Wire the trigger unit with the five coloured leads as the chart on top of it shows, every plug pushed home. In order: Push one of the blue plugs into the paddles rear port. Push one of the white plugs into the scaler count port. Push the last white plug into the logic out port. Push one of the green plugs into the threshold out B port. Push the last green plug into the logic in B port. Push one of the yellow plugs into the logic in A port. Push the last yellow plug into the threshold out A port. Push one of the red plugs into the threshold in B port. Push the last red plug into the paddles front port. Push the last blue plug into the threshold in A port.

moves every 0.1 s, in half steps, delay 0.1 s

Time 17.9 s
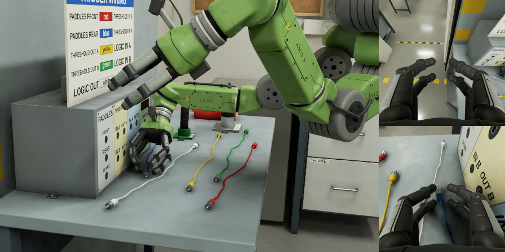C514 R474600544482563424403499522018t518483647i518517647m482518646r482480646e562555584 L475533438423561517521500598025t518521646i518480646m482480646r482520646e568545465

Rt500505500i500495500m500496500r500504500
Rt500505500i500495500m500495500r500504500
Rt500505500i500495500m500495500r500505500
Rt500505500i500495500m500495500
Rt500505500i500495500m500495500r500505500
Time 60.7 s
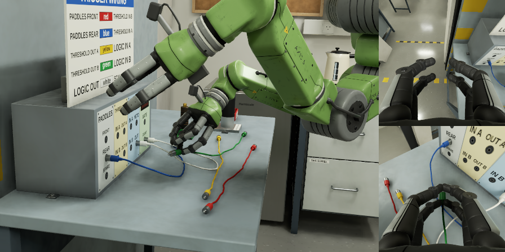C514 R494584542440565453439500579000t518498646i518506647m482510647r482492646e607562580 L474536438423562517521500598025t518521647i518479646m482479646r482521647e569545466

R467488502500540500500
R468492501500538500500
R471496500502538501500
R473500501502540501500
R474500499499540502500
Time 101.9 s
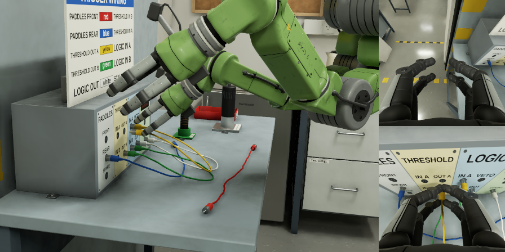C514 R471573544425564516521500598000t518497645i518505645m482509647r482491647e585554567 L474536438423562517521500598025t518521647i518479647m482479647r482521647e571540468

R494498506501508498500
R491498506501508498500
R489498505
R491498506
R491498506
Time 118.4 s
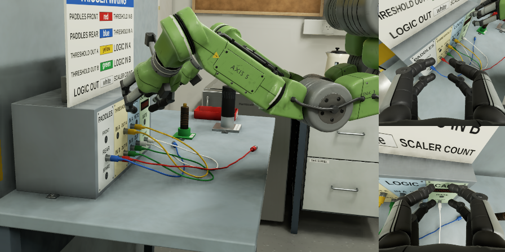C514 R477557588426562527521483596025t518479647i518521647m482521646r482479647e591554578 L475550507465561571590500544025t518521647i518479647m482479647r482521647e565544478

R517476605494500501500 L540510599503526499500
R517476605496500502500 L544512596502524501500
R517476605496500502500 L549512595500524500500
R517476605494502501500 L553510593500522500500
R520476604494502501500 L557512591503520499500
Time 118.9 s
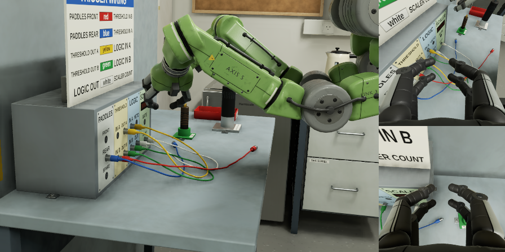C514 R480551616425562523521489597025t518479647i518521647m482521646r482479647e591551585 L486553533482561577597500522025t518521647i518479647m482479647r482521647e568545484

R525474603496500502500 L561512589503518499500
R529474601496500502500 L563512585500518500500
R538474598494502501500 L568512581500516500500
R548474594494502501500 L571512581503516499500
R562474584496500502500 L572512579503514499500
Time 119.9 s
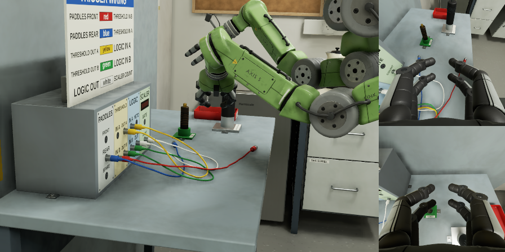C514 R506538662423561517521498598025t518479647i518521647m482521646r482479647e594543601 L521560579505561579600500493025t518521647i518479647m482479647r482521647e578550490

R574486525 L571514578500514500500
R555488518498500499500 L571514578501514498500
R529494507 L570510575503512499500
L566512570503512499500
L553508557500510500500
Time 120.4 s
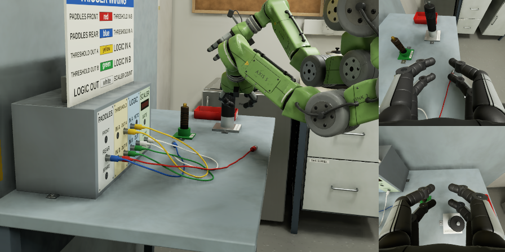C514 R523535668423561517521500598025t518479647i518521647m482521646r482479647e599541601 L540564600515561578598500481025t518521647i518479647m482479647r482521647e578551496

L538506540500508500500
L521502519
R502498497
hold
hold
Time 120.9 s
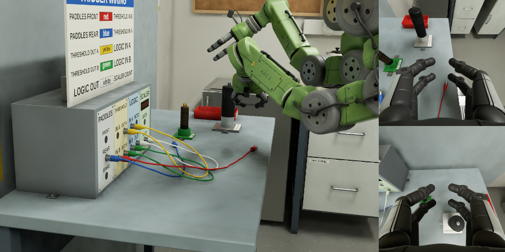C514 R523535668423562517521500598025t518479647i518521647m482521646r482479647e599541601 L549566610520561577597500475025t518521647i518479647m482479647r482521647e578551500

hold
hold
L499498497
R501498496 L499500494
hold
hold
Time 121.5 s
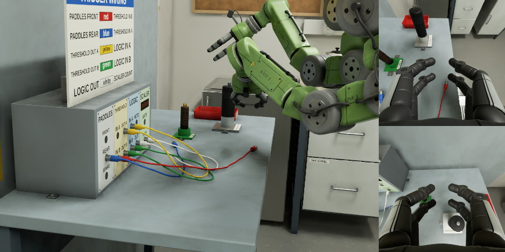C514 R523535668423562517521500598025t518479647i518521647m482521646r482479647e599541601 L548566609520560577597500476025t518521647i518479647m482479647r482521647e578551500

hold
L501498498
B499504500
B496513499
B493522499
B493522499
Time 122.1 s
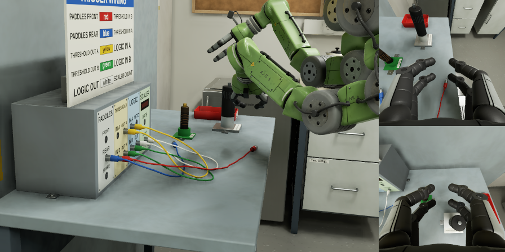C514 R523536667423562516521501598025t518479647i518521647m482521646r482479647e599541599 L548566607520561577597500475025t518521647i518479647m482479647r482521647e578552498

B496513500
hold
hold
hold
hold
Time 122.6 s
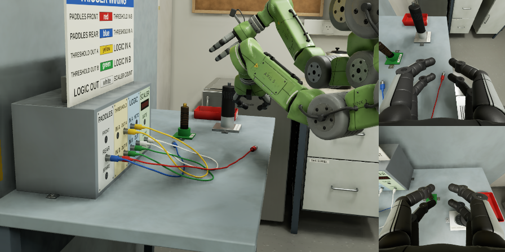C514 R524535659423562517521500598025t518479647i518521647m482521646r482479647e600541593 L549565600520560577597500475025t518521647i518479647m482479647r482521647e578551492

hold
hold
hold
hold
hold
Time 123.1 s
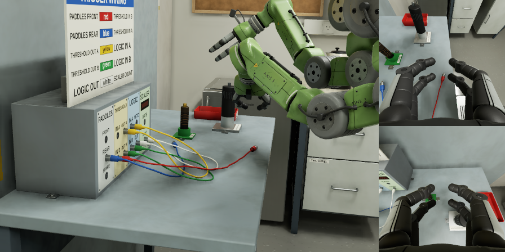C514 R524535659423562517521500598025t518479647i518521647m482521646r482479647e600541593 L549565600520560577597500475025t518521647i518479647m482479647r482521647e578552492

hold
L502532501
L502566497497500501500
L503590495
R502496494 L502592497497498501500
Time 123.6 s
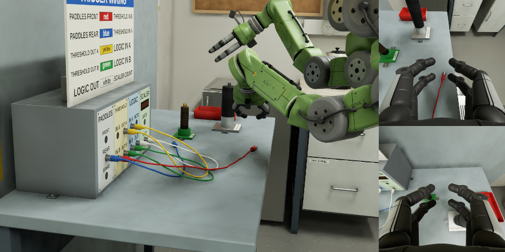C514 R524536660423562517521500598025t518479647i518521647m482521646r482479647e600541593 L549575601520561576597500475025t518521647i518479647m482479647r482521647e579553491

L501578498
L500558500499500502500
L500530500499500502500
hold
hold
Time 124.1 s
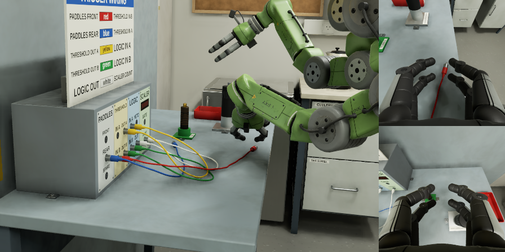C514 R524536660423562517521500598025t518479647i518521647m482521646r482479647e600541593 L549590602519563575597500476025t518521647i518479647m482479647r482521647e580558490

hold
hold
hold
hold
L508516503
L514530507
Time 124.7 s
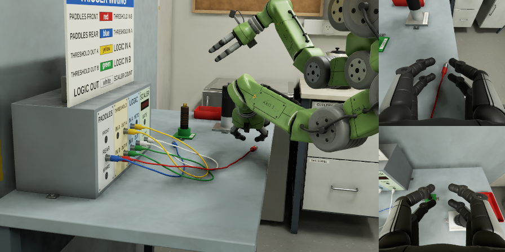C514 R524535660423562517521500598025t518479647i518521647m482521646r482479647e600541593 L549590602519563575597500476025t518521647i518479647m482479647r482521647e580558490

L515534510502500501500
L508530510
L504526508
L504524508
L504514505
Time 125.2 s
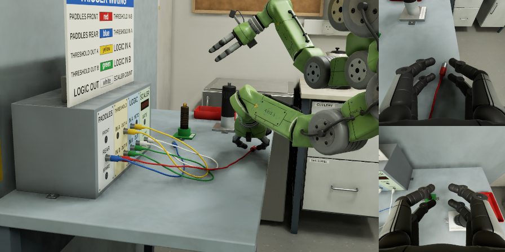C514 R524535660423562517521500598025t518479647i518521647m482521646r482479647e600541593 L551598604519563576597500476025t518521647i518479647m482479647r482521647e580560491

hold
L502504497
Lt500495500i500505500m500505500r500495500
hold
Lt500495500
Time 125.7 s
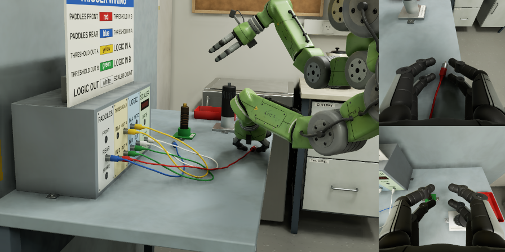C514 R524535660423562517521500598025t518479647i518521647m482521646r482479647e600541593 L551600605519562576597500476021t518519647i518481647m482480647r482520647e580561492

Lt500495500i500505500m500505500r500495500
Lt500495500i500505500m500505500r500495500
Lt500495500i500505500m500505500r500494500
L501504496499500502500t500495500i500505500m500505500r500494500
Lt500495500i500505500m500505500r500494500
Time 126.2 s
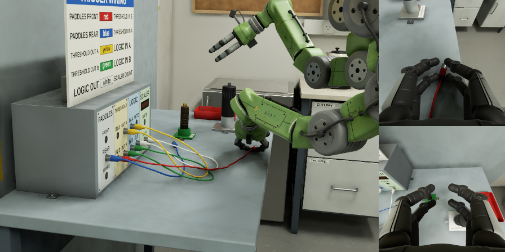C514 R524535660423562517521500598025t518479647i518521647m482521646r482479647e600541593 L552600605519562576597500476007t518511647i518488647m482487647r482516647e580561492

Lt500495500i500505500m500505500r500493499
Lt500495500i500505500m500500499r500498499
Lt500497499i500505498m500506498r500492497
Lt500487492i500520488m500523488r500476488
Lt500482489i500527483m500529484r500469484
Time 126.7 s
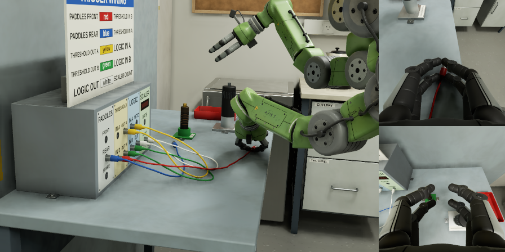C514 R524535660423562517521500598025t518479647i518521647m482521646r482479647e600541593 L552600605519562576597500476000t518506647i518493647m482489647r482514647e580561492

Lt500489494i500516491m500519491r500479491
Lt500478487i500531480m500534479r500464479
L501502496t500468475i500544462m500547461r500451461
L498482489500498500500t500467475i500544461m500547460
L492460480500492500500t500468476i500543463m500545462r500453463
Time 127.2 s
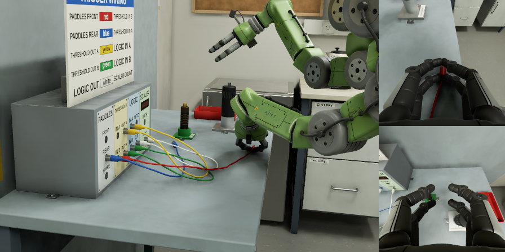C514 R524535660423562517521500598025t518479647i518521647m482521646r482479647e600541593 L551600605519563576597500476000t518504645i518495645m482492646r482510646e580561492

L477460463500482500500i500544462m500546460r500453462
L463478444500470500500
L451484429500464500500r500453461
L443478424500460500500
L438472423500460500500
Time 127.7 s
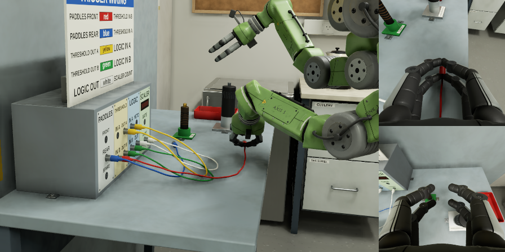C514 R524535660423562517521500598025t518479647i518521647m482521646r482479647e600541593 L542592592501563578600500498000t518503645i518495645m482492646r482510646e585560482

L437470422499460502500
L435466421499460502500
L433464420502460501500
L434462418500460500500
L434464418499460502500e523496484
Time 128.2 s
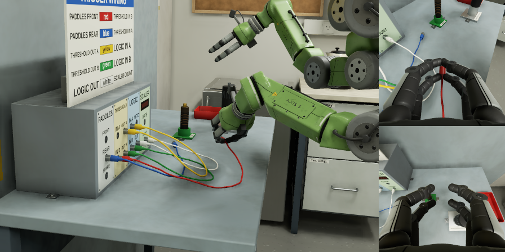C514 R524535660423562517521500598025t518479647i518521647m482521646r482479647e600541593 L524584572474562574594500534000t518503645i518495645m482492646r482510646e593557472

L432464419499460502500
L430468417500460500500
L429468419500460500500
L431472420499460502500
L429474422499460502500
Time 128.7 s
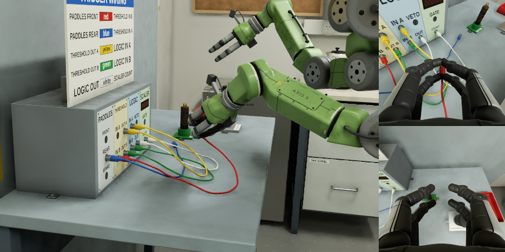C514 R524535660423562517521500598025t518479647i518521647m482521646r482479647e600541593 L506576550450563560577500564000t518503645i518495645m482492646r482510646e598555469

L427478422499460502500
L425482421500458500500
L425484421500458500500
L424486423499460502500
L424490426497460501500
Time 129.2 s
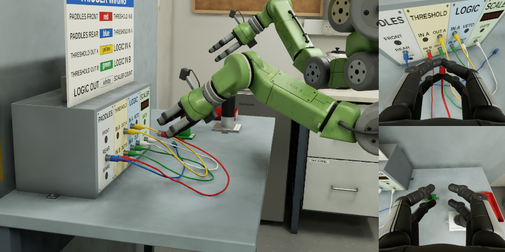C514 R524535660423562517521500598025t518479647i518521647m482521646r482479647e600541593 L486571530432563539550499587000t518503645i518495645m482492646r482510646e595553472

L423490427499460502500
L427492432499462502500
L437502453500474500500
L451510477500486500500
Re500498500 L469510492e466530511
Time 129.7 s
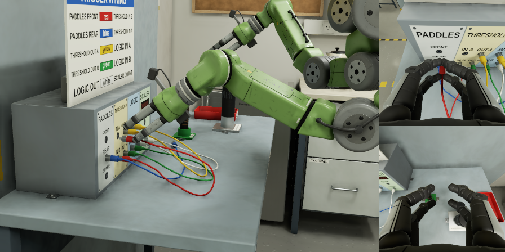C514 R524535660423562517521500598025t518479647i518521647m482521646r482479647e600541593 L467570514424563518523500597000t518503645i518495645m482492646r482510646e585553477

L491502496499496502500
hold
hold
hold
hold
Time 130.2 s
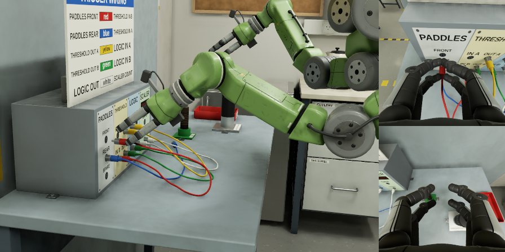C514 R524535660423562517521500598025t518479647i518521647m482521646r482479647e600541593 L465571513424563516521500598000t518503645i518495645m482492646r482510646e581557478

hold
hold
hold
hold
hold
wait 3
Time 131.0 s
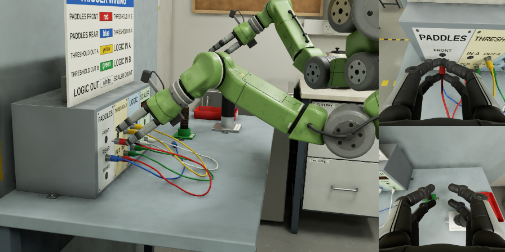C514 R524535660423562517521500598025t518479647i518521647m482521646r482479647e600541593 L465571513424563516521500598000t518503645i518495645m482492646r482510646e581557478

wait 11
L496498499
L493496500501498498500
L490496501
L489498502
L487500501
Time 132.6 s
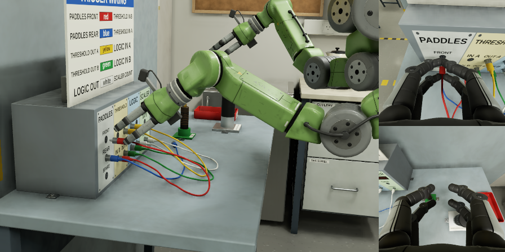C514 R524535660423562517521500598025t518479647i518521647m482521646r482479647e600541593 L463570514424563515520500598000t518503645i518495645m482492646r482510646e579556479

L490498501
L490498501
L487498501
L483500501
L482500502
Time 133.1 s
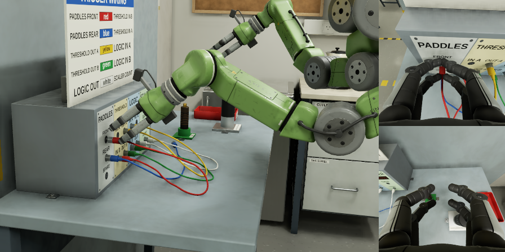C514 R524535660423562517521500598025t518479647i518521647m482521646r482479647e600541593 L460570514424563515520500598000t518503645i518495645m482492646r482510646e576556480

L479496503
L482500502
L483500503
hold
hold
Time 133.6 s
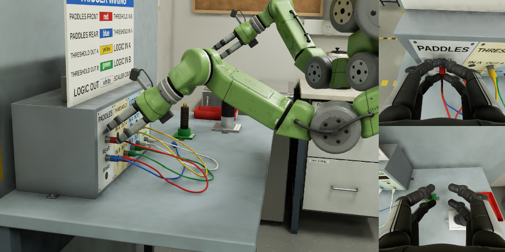C514 R525535660423561517521500598025t518479647i518521647m482521646r482479647e600541593 L459570514425564515520500598000t518503645i518495645m482492646r482510646e574555481

hold
L493500500
L501500498m500545461r500454462
L501500498t500478485i500534475m500536474r500463474
Lt500497496i500510493m500513492r500485492
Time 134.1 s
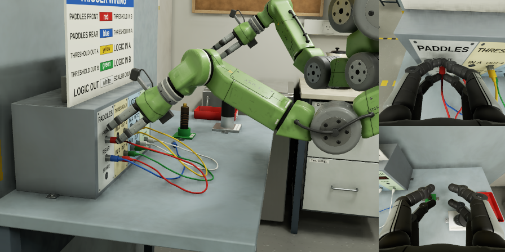C514 R524535660423562517521500598025t518479647i518521647m482521646r482479647e600541593 L459570514424564515520500598000t518503645i518495645m482492646r482510646e575556480

Lt500512501i500491501m500493500r500504500
Lt500512502i500488502m500490501r500507501
Lt500510502m500489501r500509501
L501500498r500508501
Lm500498500r500503500
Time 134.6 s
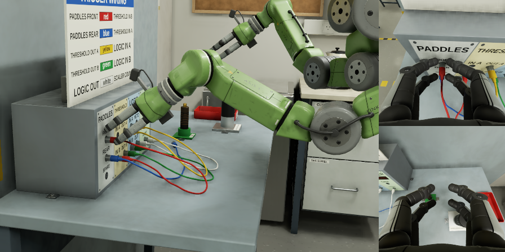C514 R524535660423562517521500598025t518479647i518521647m482521646r482479647e600541593 L459570514424563515520500598015t518516646i518485646m482483646r482517646e575556480

Lr500499500
hold
hold
hold
hold
L521480497500502500500
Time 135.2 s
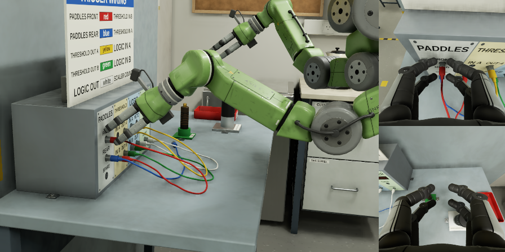C514 R524535660423562517521500598025t518479647i518521647m482521646r482479647e600541593 L459570514424563515520500598018t518517646i518483647m482483646r482517646e575556480

L540462501500504500500
L546460525499514502500
L540474555500526500500
L533486577502534501500
L526492587502536501500t500503500i500497500m500497500r500503500
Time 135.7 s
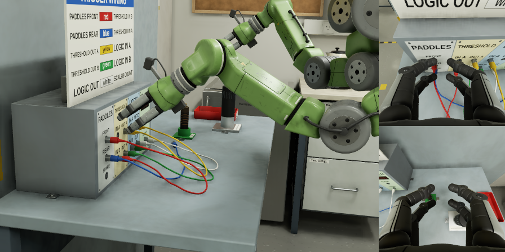C514 R524535660423562517521500598025t518479647i518521647m482521646r482479647e600541593 L467564520426563523529500596018t518517646i518483647m482483646r482517646e579554479

L524498590502538501500t500504500i500496500m500496500r500504500
L527502593502540501500
L530510592502540501500
L533514591502540501500
L533520591502540501500
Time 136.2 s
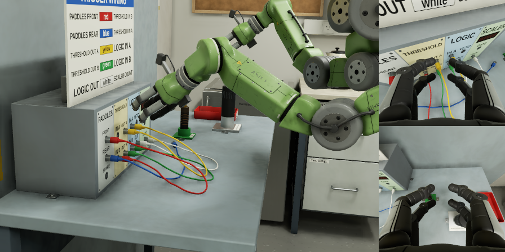C514 R524535660423562517521500598025t518479647i518521647m482521646r482479647e600541593 L474564545437562547560500580025t518521646i518480647m482479646r482520646e577554482

L532524593502540501500
L530530592502538501500
L530532592503538499500
L528536591503540499500
L525540589502540501500
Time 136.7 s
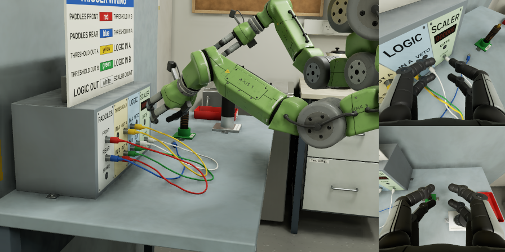C514 R524535660423562517521500598025t518479647i518521647m482521646r482479647e600541593 L482571571456561566583500555025t518521646i518479647m482479646r482521647e571555488

L522546587502540501500
L520550585503538499500
L517552583503538499500
L514552577503536499500
L509542562503530499500
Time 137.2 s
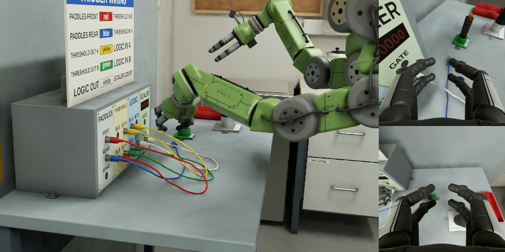C514 R524535660423562517521500598025t518479647i518521647m482521646r482479647e600541593 L488583595482560578597500523025t518521646i518479647m482479646r482521646e560554499

L507532543502520501500
L506516521502510501500
hold
L502498497
L501498496500500500500
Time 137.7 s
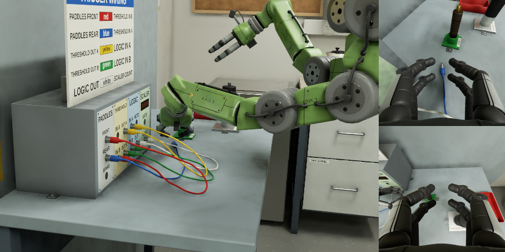C514 R524535660423562517521500598025t518479647i518521647m482521646r482479647e600541593 L490590605495559580600500507025t518521646i518479647m482479646r482521646e553553505

hold
hold
hold
L501498498
L503500499
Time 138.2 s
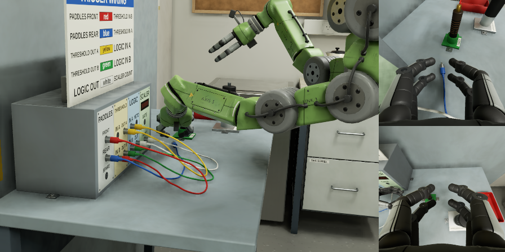C514 R524535660423562517521500598025t518479647i518521647m482521646r482479647e600541593 L490590605495559580600500507025t518521646i518479647m482479646r482521646e553553505

L506514506500496500500
L507528512500490500500
L507532514500490500500
L506530513
L501528510
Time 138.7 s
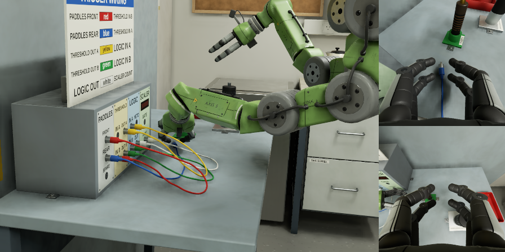C514 R524535660423562517521500598025t518479647i518521647m482521646r482479647e600541593 L491596608491560580599500512025t518521646i518479647m482479646r482521646e554554506

L499524509
L501514503
hold
Lm500500501
Lt500498500i500503500m500502501r500498500
Lt500495500i500505500m500504500r500496500
